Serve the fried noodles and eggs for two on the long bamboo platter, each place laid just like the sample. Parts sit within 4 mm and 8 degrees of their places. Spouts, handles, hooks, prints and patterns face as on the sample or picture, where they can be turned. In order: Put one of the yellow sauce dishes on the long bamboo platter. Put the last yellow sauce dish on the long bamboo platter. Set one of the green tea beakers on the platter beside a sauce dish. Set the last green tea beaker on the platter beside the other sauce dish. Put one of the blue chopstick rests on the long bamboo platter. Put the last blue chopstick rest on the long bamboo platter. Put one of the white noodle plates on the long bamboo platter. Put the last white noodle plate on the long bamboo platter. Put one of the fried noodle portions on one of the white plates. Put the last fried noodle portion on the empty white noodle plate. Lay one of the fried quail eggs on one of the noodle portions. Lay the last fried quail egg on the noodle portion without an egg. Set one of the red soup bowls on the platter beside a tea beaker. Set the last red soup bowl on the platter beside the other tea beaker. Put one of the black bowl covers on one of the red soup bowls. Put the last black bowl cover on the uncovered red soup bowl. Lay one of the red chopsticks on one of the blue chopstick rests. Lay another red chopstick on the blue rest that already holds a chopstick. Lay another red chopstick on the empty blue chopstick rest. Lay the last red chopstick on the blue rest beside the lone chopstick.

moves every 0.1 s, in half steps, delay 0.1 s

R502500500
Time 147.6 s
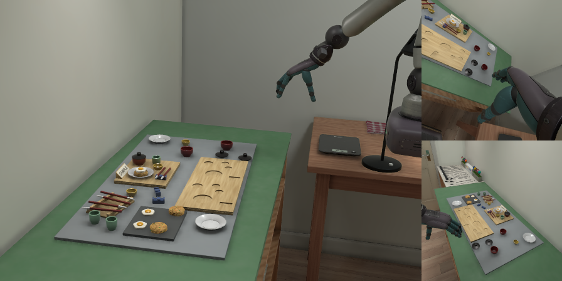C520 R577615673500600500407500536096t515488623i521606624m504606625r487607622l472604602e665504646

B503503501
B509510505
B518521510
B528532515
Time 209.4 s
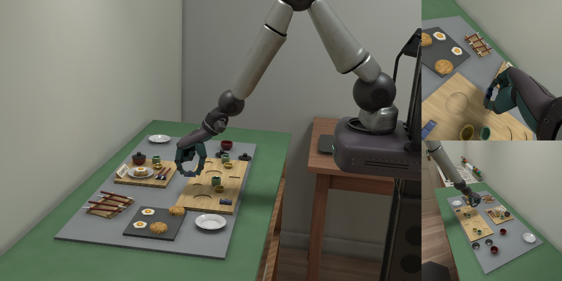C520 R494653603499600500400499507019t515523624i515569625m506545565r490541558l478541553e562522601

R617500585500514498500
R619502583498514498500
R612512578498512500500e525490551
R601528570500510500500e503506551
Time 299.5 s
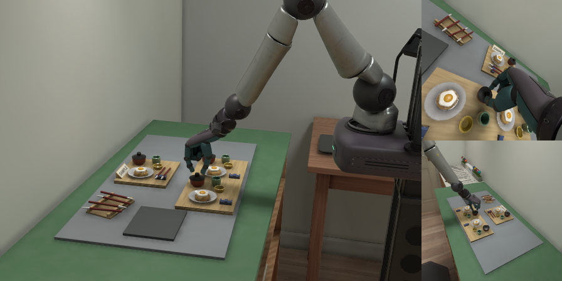C520 R495655608500600500407500535009t515530624i515565625m507543572r490541565l478539559e560527579

Rm500500502
hold
hold
R489496494500492502500t500501500i500498500
R474494485502480502500t501506499i501494499m500500498r500500498l501500499
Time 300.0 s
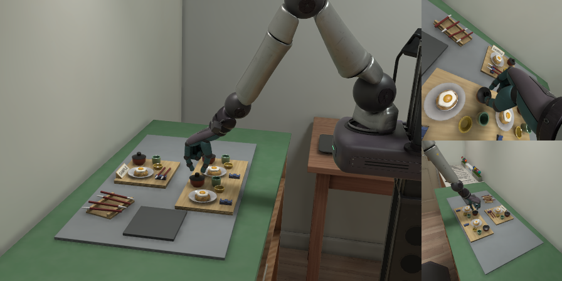C520 R495655608500600500406500535009t515530624i515564625m507543574r490541566l478539559e560527579

R449494470502460502500t500501500i500498500m500501500r500499500l501500500
R429496456503444505500t501505499i501495499m500500499r500500499l500500499
R408498446503430505500t500499500i500499500m500500501r500500501l500500501
R399498441505422505500t500504499i500496499m500500499r500500499l500500499
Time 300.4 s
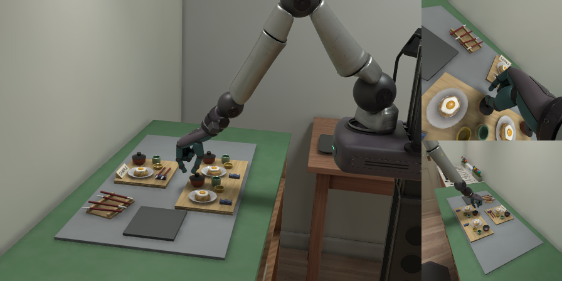C520 R485655602499600502401498510002t515534623i516559625m507543573r490540566l479539559e557528590

R399498441505424505500t500499500i500501500m499500501r500500501l500500501
R406496446505428507500t500504499i500496499m500500499r500500498l500500499
R411494451505434507500t500497501i500502501m500500501r500500501l500500501
R411492453505434507500t500501500i500498500m500500499r500500499l501500500
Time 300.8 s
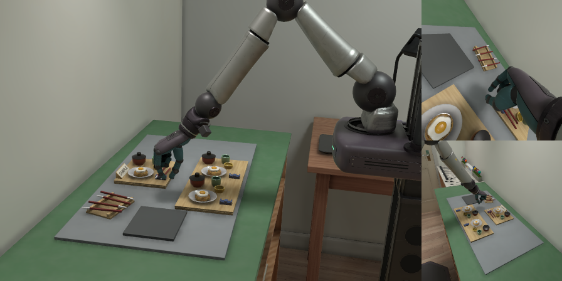C520 R468656592495600504406497466001t515534623i516558625m506543573r490540565l479539559e551536615

R407490452505434507500t500497501i500504501m500500501r500500501l500500501e473652678
R401488451507430505500e466680640
R394488446507424505500e455696581
R396500444508424503500e443694520
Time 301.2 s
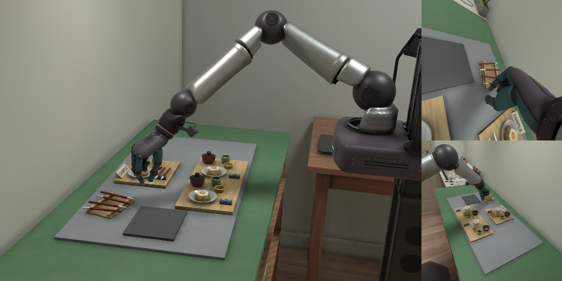C520 R454654584492599506422497437004t515533624i516561625m506543574r490540566l478539560e546560638

R402514447508426503500e437680464
R426530458506440503500
R454542473504460503500
R478536488502478502500
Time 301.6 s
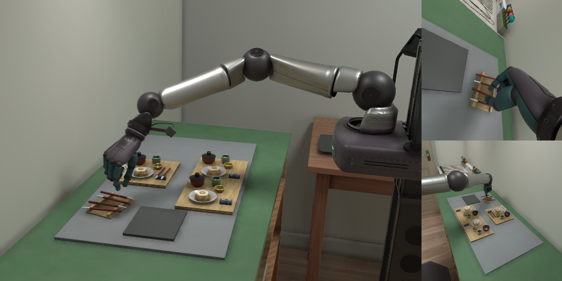C520 R440658577489599506448500415005t515533624i516561625m506543574r490540566l478539560e537584632

R493522495
hold
hold
hold
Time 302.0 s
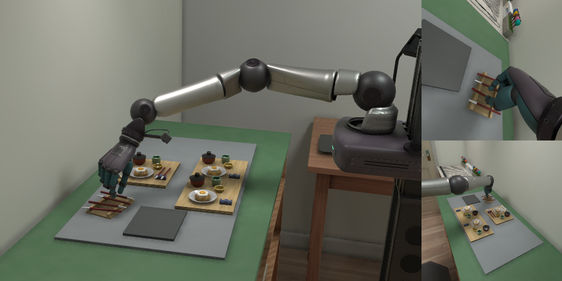C520 R439661576488599506452499413005t515533624i516561625m506543574r490540566l478539560e536588630

R502512502502500500500
R502524502
R502532502
R502528502
R502518502
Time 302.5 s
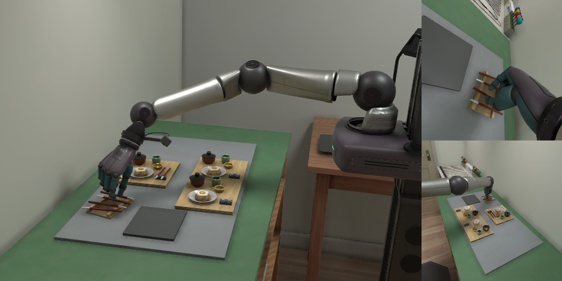C520 R439665576488599507452500412005t515533624i516561625m506543574r490540566l478539560e536590629

hold
hold
hold
hold
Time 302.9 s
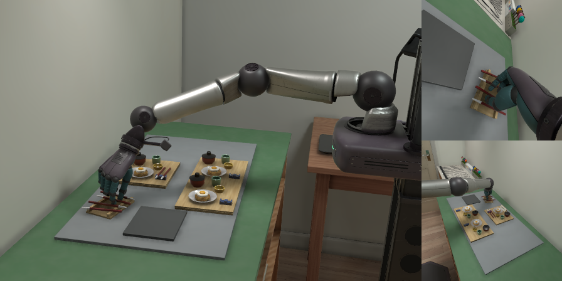C520 R439666577488599507452500412005t515533624i516561625m506543574r490540566l478539560e536591629

Rt500504500i500495500
hold
Rt500504500i500495500
Rt500504500i501495500
Ri501495500
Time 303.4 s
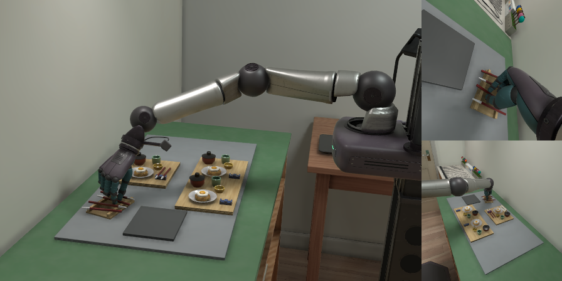C520 R439666576488599507452500412000t515537624i516556626m506543574r490540566l478539560e536591629

Rt499500500i500497500
Rt500504498i500494497m500500499r500500499l501500499
Rt501507498i501492497m500500497r500500497l501500497
R504490501i501494497
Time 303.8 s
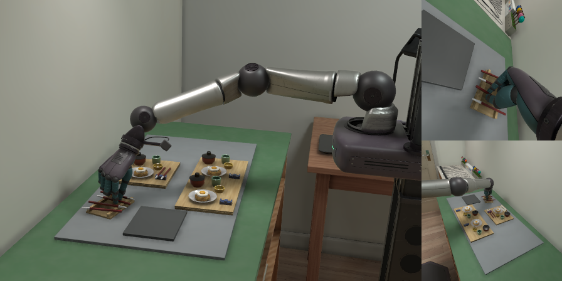C520 R439666576488599507452500412000t515537624i516553625m507543573r490540565l479539558e536591629

R508472501500498500500t501509498i501493498m500500497r500500497l500500497
R524452504500486498500t501508498m500500497r500500497
R549440509499468496500m500500497r500500497l500500498
R578444516499448494500m500500497r500500497l501501498
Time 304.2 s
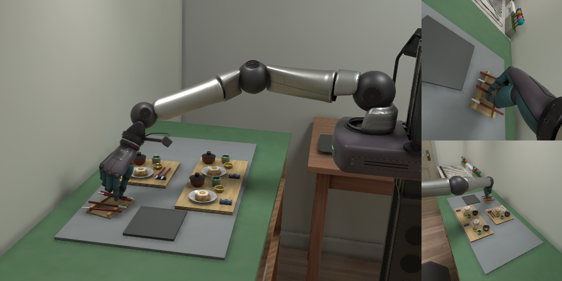C520 R441661577488599507457501410000t515538624i516554626m507544569r490540561l479539555e537588631

R604460519497430493500
R618474522497420493500m500500497r500501498l500501498e530512558
R626488521495414495500e529518554
R628494524495414495500e526520547
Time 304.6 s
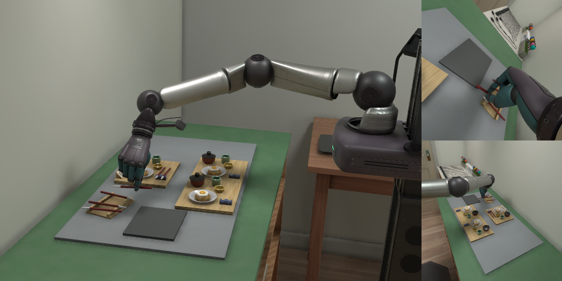C520 R460656580490599500500500400000t515538624i516554626m507544565r491541558l479541553e541587641

R628496524494412497500m500501499r499501499e525514541
R628498524494412497500e526512537
R628498522494412499500
R628500522494412501500
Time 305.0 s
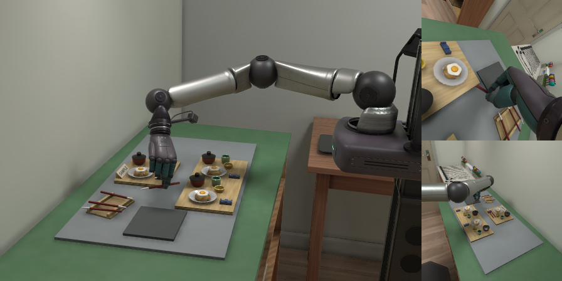C520 R477656583491599494540498408000t515538624i516554626m507545564r490542558l479541552e545589648

R628500522494412501500
R628500524493412503500
R628500522493412505500e525498531
R624504523493416505500e527498531
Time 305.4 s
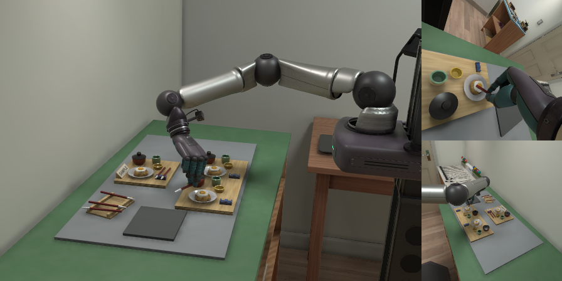C520 R497656586493599487577497436000t515538624i516554626m507545564r490542558l478541552e549588653

R618512520493420507500e525502529
R598524518495434505500e518510522
R571536513497454504500
R541536508498472502500
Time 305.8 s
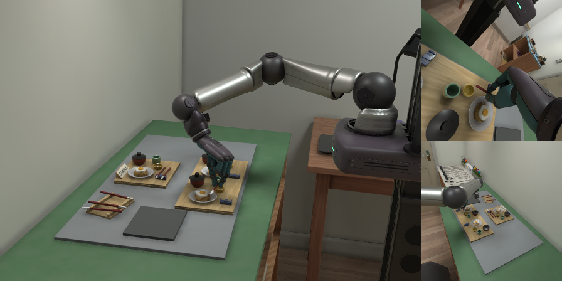C520 R513659589496598482595499470000t515538624i516554626m507545564r490542558l478541552e553588658

R520526504
hold
hold
hold
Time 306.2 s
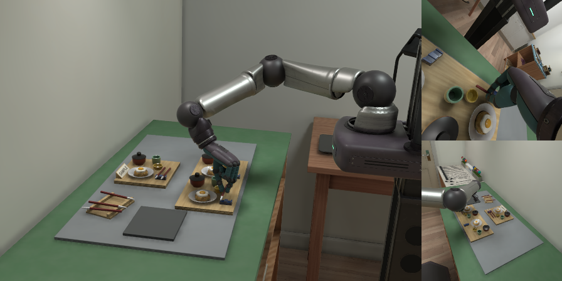C520 R515662589497598481597499475000t515538624i516554626m507545564r490542558l478541552e553590658

hold
R502504500
R502510500
R502514502
R502516502
R502514502
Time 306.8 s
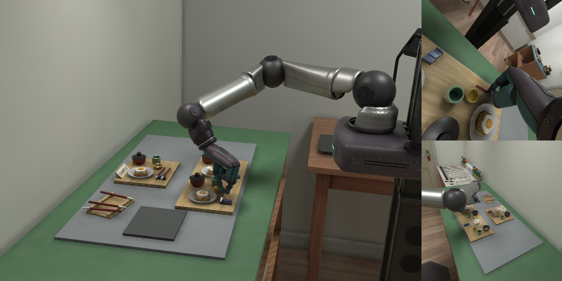C520 R515664589497598481597499475000t515538624i516554626m507545564r490542558l478541552e553591658

R502510500
R502506500
hold
hold
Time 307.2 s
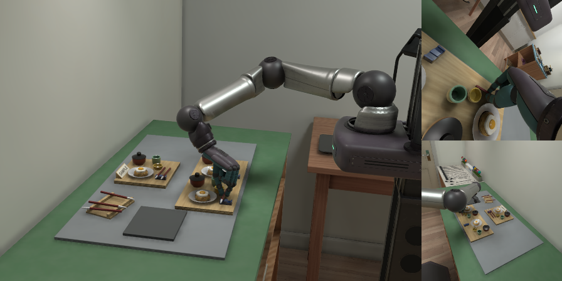C520 R515665589497598481597499475000t515538624i516554626m507545564r490542558l478541552e553592658

hold
Rt501505498i501494498
Rt500502499i500498499
Rt500499500i500501500
Rt500497500i500503500
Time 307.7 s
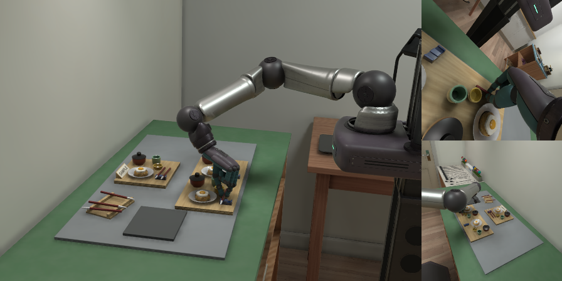C520 R515666589497598481597499475000t515537624i516554626m507545564r490542558l478541552e553592658

Rt500495500i499505500
hold
Rt500499500i499504500m500500502r500500502l500500502
Rr500500504
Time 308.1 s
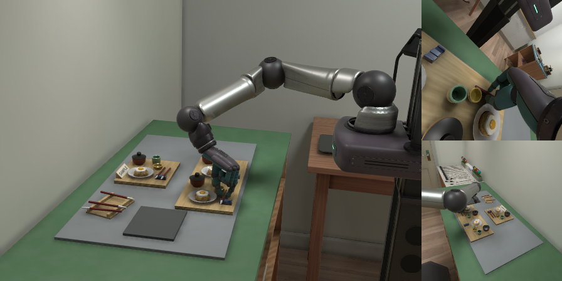C520 R515666589497598481597499475004t515533624i516559626m507545564r490542558l478541553e553592658

Rm500498505r500499503l500499505
R502492500m500498505r500500502
R502484500i500500499m500500503r500500502l501499504
R502476500m500500502r500500502
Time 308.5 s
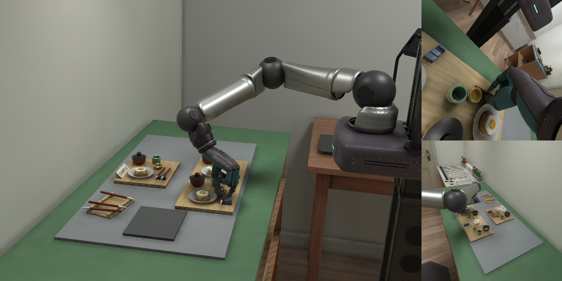C520 R515665589497598481597499475003t515534624i515561626m507543570r490541562l478540557e553591658

R504474501i500499500m500500502r500500502
Rr500500502
R502488500m499500502r500500502
hold
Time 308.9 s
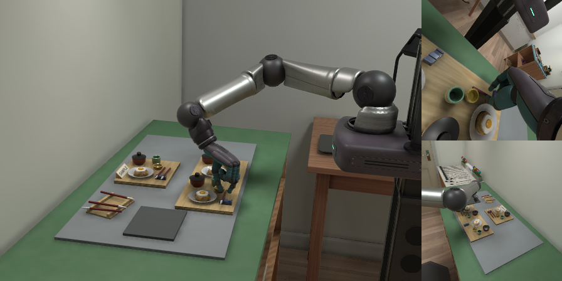C520 R515662589497598481597499475003t515534624i516560626m507543572r490541564l479539559e554589658

Rm500501502r500499501
hold
hold
R498482500502502500500t500499500i500501500
R488464500502508500500
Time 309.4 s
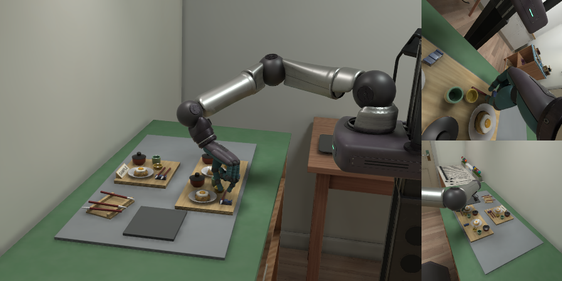C520 R515662589497598481597499475003t515534624i516560626m506544574r490540566l479539559e553589658

R459454501506526501500i500501500e493484493
R427456501508546501500
R394470499509564504500
R374484499509576506500
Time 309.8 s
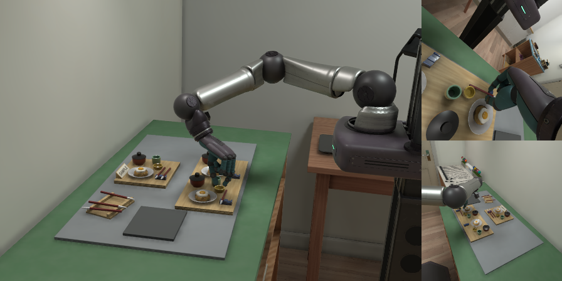C520 R508655589494599485592500461004t515533624i516560626m506544574r490540566l479539559e552586656

R364492497509582508500
R362498499506586509500e473502469
R360498499504586511500e479508472
R360500501504586513500
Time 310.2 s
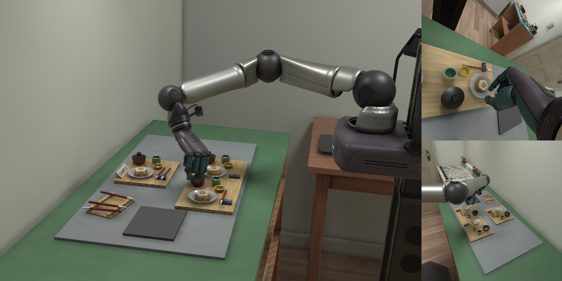C520 R487654589486599494567505426004t515533624i516560626m506544574r490540566l479539559e548586651

R360498501501586516500
R360500501501586518500
R360500501498586522500
R360500501498584524500e474504463
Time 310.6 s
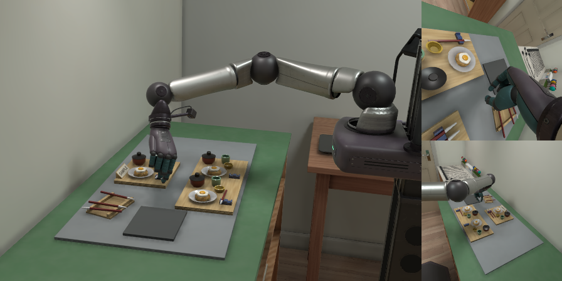C520 R464654590478598504526509404004t515533624i516560626m506544574r490540566l479539559e544585646

R358500500495584526500e475506459
R360500499493582527500e472506452
R368510500493578527500e469510446
R382520499493568527500
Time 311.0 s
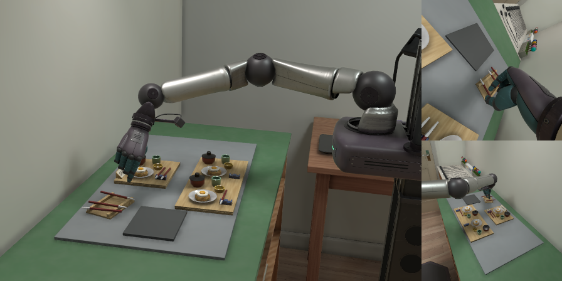C520 R442654590471595513481508402004t515533624i516560626m506544574r490540566l479539559e540586639

R414534500494550521500
R447540500495532515500
R475532502
R492520501
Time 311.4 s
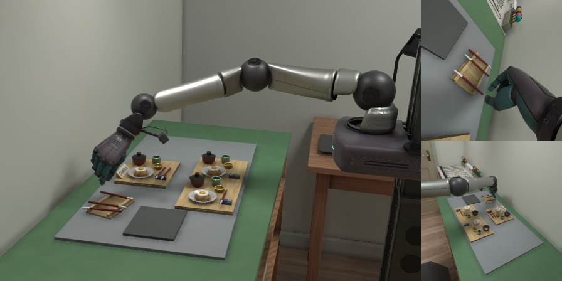C520 R427660590465592519454501411004t515533624i516560626m506544574r490540566l479539559e537590633

hold
hold
hold
hold
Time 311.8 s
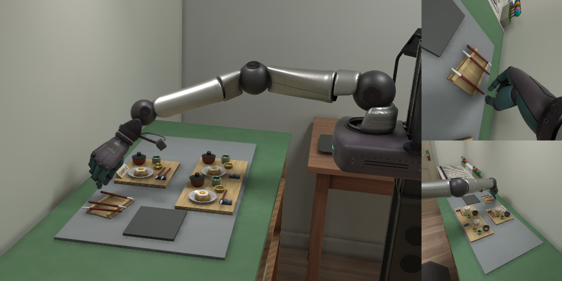C520 R427661590465592519453500412004t515533624i516560626m506544574r490540566l479539559e537590632

R502512500
R502524500500502502500
R502532500
R504528501
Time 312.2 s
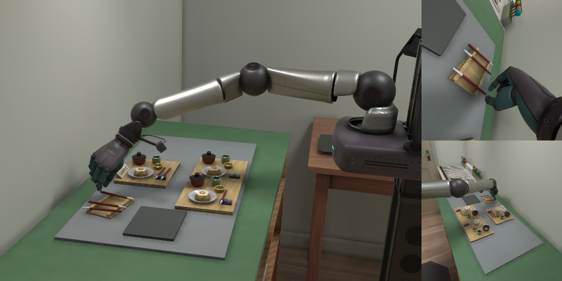C520 R427664590464591519453500412004t515533624i516560626m506544574r490540566l479539559e537592632

R504518501
hold
hold
hold
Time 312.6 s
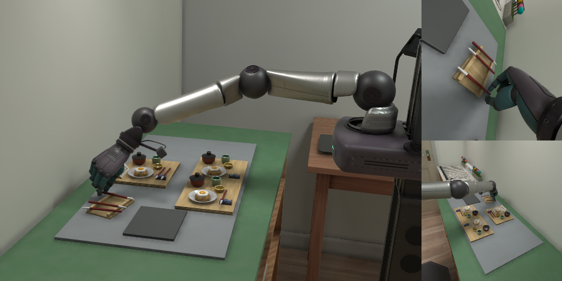C520 R427666590464591519452500412004t515533624i516560626m506544574r490540566l479539559e537593632

hold
Rt500505500i500495500
hold
Rt500505500i501494500
Rt500504500i501494500
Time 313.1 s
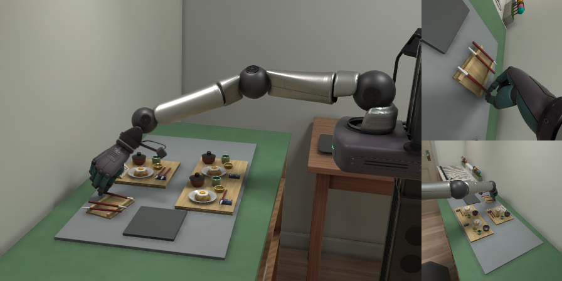C520 R427666590464591519452500412000t515537624i516556626m506544574r490540566l479539559e537593632

Rt500502500
Rt501504499i501495498m500500499
Rt501507497i501493497m500500497r500500497l500500497
Rt501508497
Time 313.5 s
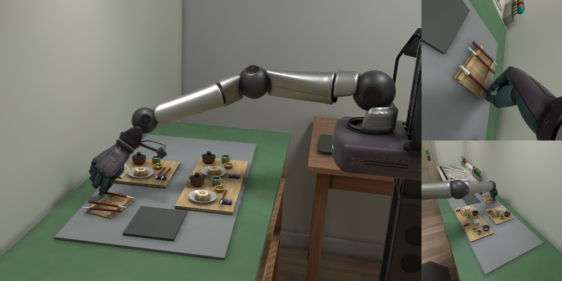C520 R427666590464591519452500412000t515538625i517554626m506544573r490540565l479539559e537593632

R506488501t501509497i501492497m500500497r500500497
R510470502500502500500m500500497r500500497l501501498
R530454503498512500500m500500497l501501498
R562446505496526497500m500500497r500500497l501501498
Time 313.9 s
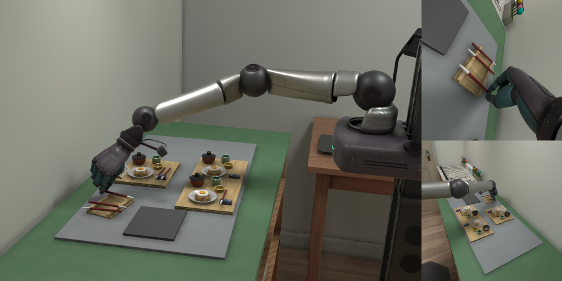C520 R428663590464591520451500413000t515538624i516554626m507544569r490540561l479540555e537590633

R595458505493538495500m500500497r500501498l500500498e534354535
R615476507493544495500e535324498
R621494508493546495500m500500497r500501498l500501498e529316444
R608500508493542495500
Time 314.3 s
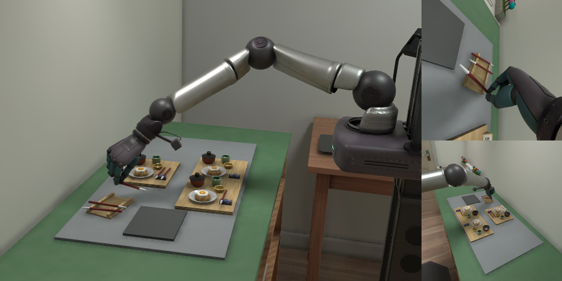C520 R443658591470592524434498425000t515538624i516554626m507544566r490541559l479541553e542564635

R594502507495536495500
R580500509495532495500t501508498r500501499
R571498511497530495500
R575494512496534497500e524434325
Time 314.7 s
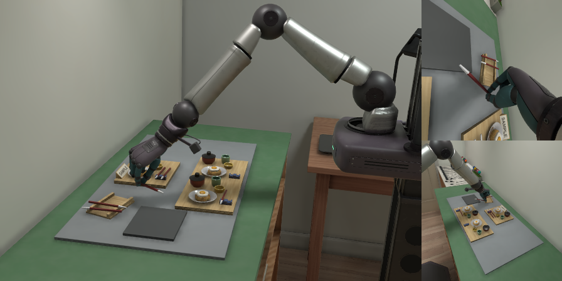C520 R457659591477594526422498437000t515538624i516554626m507544564r490542557l479541552e545543609

R595494515498542498500e536448314
R617494516500552498500
R633492516502558498500
R641492516504562501500
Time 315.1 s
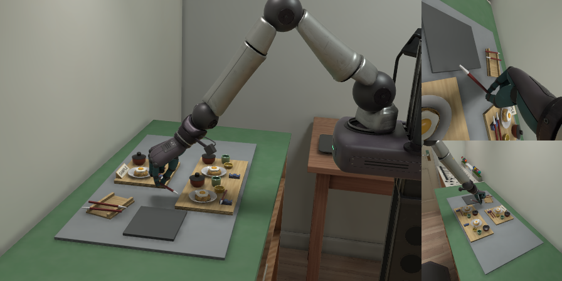C520 R473659592486595529409499458000t515538624i516554626m507544564r490542557l479541552e551535580

R645494517506562501500
R650496515508562501500
R650498513508562499500
R650500513510562500500
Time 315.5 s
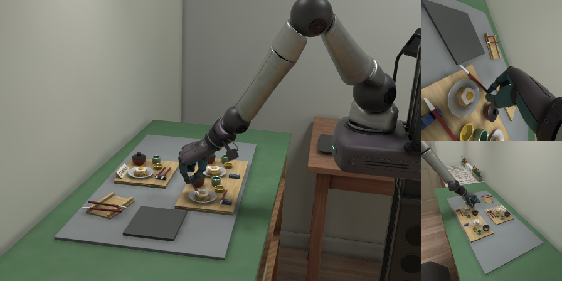C520 R496658594495594534401499490000t515538624i516554626m507544564r490542557l479541552e565536553

R644500512512560502500
R630506512512554502500
R600518508510540502500
R568526506506526499500
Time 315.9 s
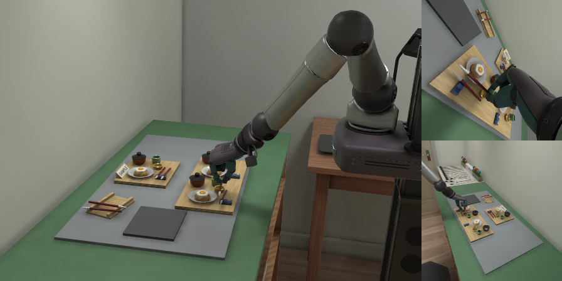C520 R517659596505592539402497519000t515538624i516554626m507544564r490542557l479541552e582544532

R537524507504514499500
hold
hold
hold
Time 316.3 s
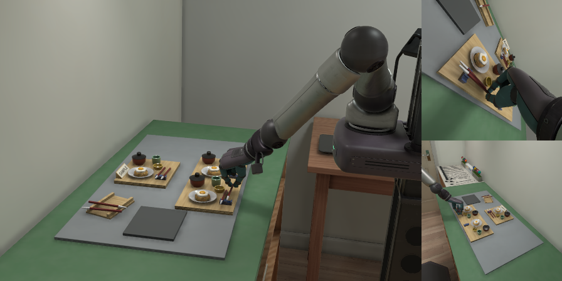C520 R521662596507591540403497525000t515538624i516554626m507544564r490542557l479541552e585549528

hold
R502506500500498498500
R500512500500496498500
R500516500500494498500
R500516500500494498500
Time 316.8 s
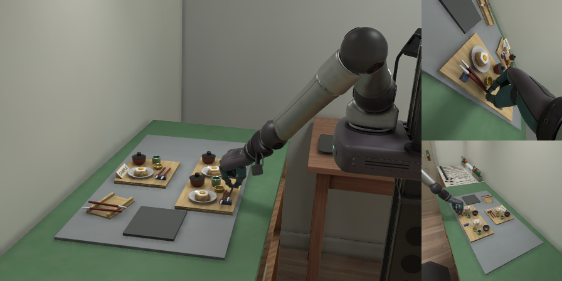C520 R521663596508591540403498524000t515538624i516554626m507544564r490542557l479541552e584550528

R502514500
R502512500
hold
hold
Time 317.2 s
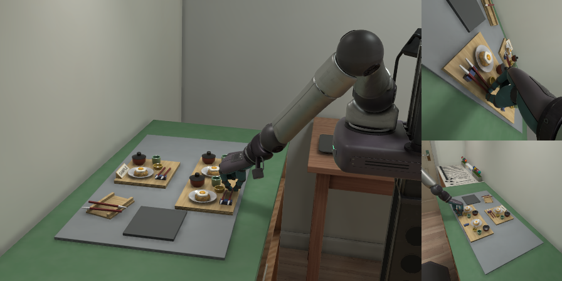C520 R521665596508591541402499522000t515538624i516554626m507544564r490542557l479541552e582551528

hold
hold
Rt501504499i501496499
Rt501500500i500499500
Rt500498500i500502500
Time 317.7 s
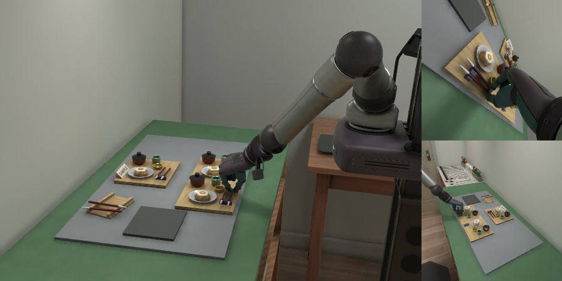C520 R521666596508591541402499522000t515537625i516555626m507544564r490542557l479541552e582552528

Rt500496500i500504500
hold
Ri499503500m500500501r500500501l500500501
Rm500500502r500500502
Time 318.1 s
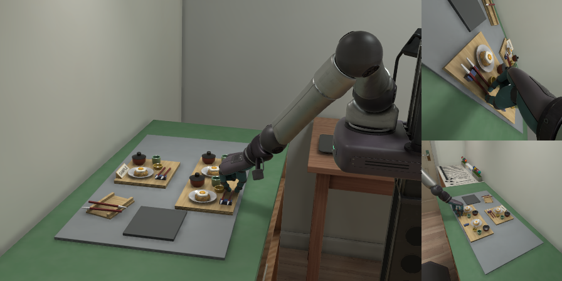C520 R521666596508591541402499522002t515534625i516558626m507544565r490542557l479541552e582552528

Rm500499504r500499504l500499502
R502496502m500499505r500499504
R502488502m500500505r500499505l501498503
R502480502m500500504r500499503l501498503
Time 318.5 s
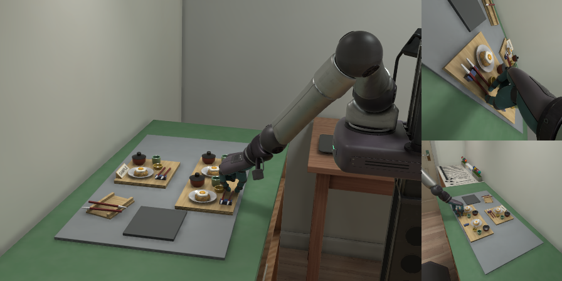C520 R521665596508591541402499522002t515534625i516559626m507543570r490541562l479540555e582551528

R502474500l501499503
R502478500m500500502r500500502l500500502
R502484500l500500502
Rm499500502
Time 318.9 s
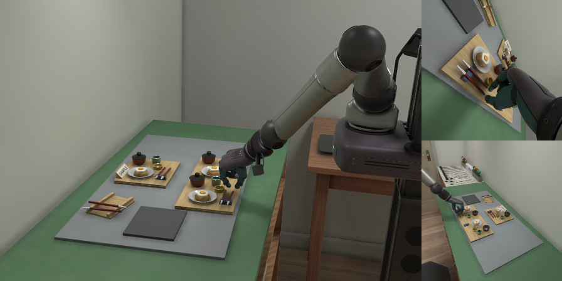C520 R521662596508591541402499522002t515534625i516559626m507543573r491540565l479539558e584548529

Rl500500501
Rl500500501
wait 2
R498480500498498500500t500499500i500502500
R487464495498492500500
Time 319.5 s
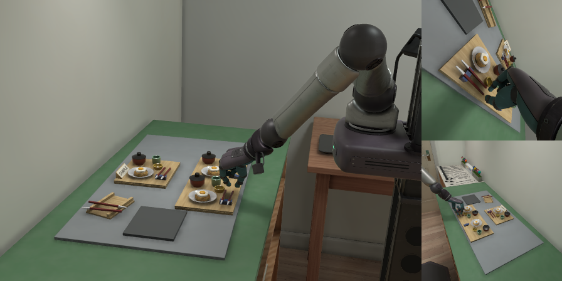C520 R521661596508591541402499522002t515534625i516559626m506543575r491540566l479539559e584547529

R458454484494478497500
R425458474491460496500
R395472462487444495500
R376482457484434497500
